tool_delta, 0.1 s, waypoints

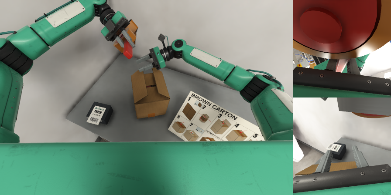R -34 459 476, -93 31 -22, -23 0 97, 50. L -71 337 456, 60 53 -60, 76 -62 21, 22. Base. Head 0 58. Camera 788, 0 85 52, 100 0 0

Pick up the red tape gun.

R499500497500500500500 L501501500501501501478
